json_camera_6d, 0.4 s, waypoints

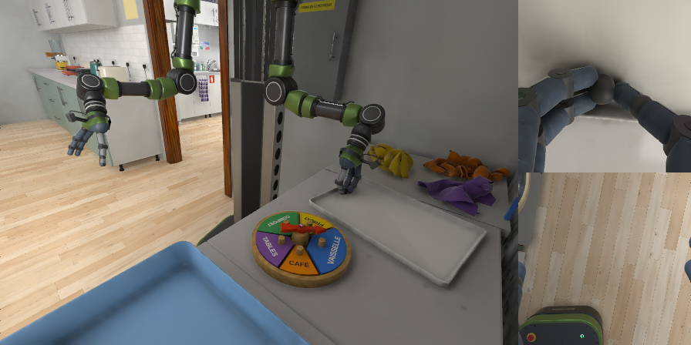R -570 -54 802, -26 96 4, -90 -26 36, 126, tips 0 -75 146, 12 74 147, -12 74 147. L 286 55 802, -3 90 44, -78 25 -57, 11, tips 0 14 145, 12 -14 146, -12 -14 147. Base. Camera 417, 3 -90 -44
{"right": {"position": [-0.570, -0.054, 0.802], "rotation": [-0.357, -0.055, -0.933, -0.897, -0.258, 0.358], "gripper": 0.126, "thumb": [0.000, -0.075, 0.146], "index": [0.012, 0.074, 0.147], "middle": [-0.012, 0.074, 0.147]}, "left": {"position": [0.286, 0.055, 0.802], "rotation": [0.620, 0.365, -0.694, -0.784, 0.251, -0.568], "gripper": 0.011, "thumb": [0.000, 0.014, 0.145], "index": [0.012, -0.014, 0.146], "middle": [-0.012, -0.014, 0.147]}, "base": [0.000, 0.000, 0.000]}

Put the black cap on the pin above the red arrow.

{"right": {"position": [-0.570, -0.054, 0.802], "rotation": [-0.357, -0.056, -0.933, -0.897, -0.258, 0.359], "gripper": 0.126, "thumb": [0.000, -0.075, 0.146], "index": [0.012, 0.074, 0.147], "middle": [-0.012, 0.074, 0.147]}, "left": {"position": [0.274, 0.037, 0.774], "rotation": [0.653, 0.196, -0.732, -0.755, 0.243, -0.609], "gripper": 0.000, "thumb": [0.000, 0.006, 0.142], "index": [0.012, -0.008, 0.144], "middle": [-0.012, -0.006, 0.144]}, "base": [0.000, 0.000, 0.000]}
